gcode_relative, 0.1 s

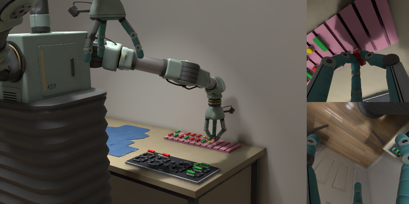R 382 -65 507, 0 0 -100, 0 100 0, 142, tips 0 -82 147, 71 41 147, -71 41 147. L 299 715 55, 0 0 -100, 100 -9 0, 5, tips 0 13 145, 5 -8 143, -5 -8 143. Base. Camera 1074 -831 590, -57 79 -21, 81 58 -3

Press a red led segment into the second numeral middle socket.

T1 G91 G1 X0.0 Y0.3 Z0.0
T2 G91 G1 X-2.5 Y-8.1 Z6.0 A0.0 B0.1 C-2.5 S42.3
